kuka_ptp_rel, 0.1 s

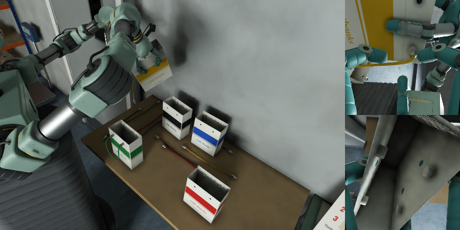R joints 130 16 -102 83 -95 88 -44, 560 1 1338, 41 21 -89, -4 -97 -25, 64, tips 0 -49 147, 31 19 145, -25 23 144. L joints 88 44 -54 91 -71 79 -51, 516 83 1356, 3 -94 -33, 15 -32 93, 48, tips 0 32 133, 28 -16 132, -28 -16 133. Torso joints 450. Base. Camera 227 -730 1801, 40 62 -68, 87 -49 6

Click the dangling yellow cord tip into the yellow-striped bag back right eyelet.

R: PTP_REL {A1 0.00, A2 -0.20, A3 -0.04, A4 -0.40, A5 0.05, A6 0.05, A7 -1.13}
R: GRIP(49.0)
L: PTP_REL {A1 0.80, A2 1.14, A3 -2.71, A4 1.58, A5 -2.34, A6 0.81, A7 5.90}
L: GRIP(48.1)
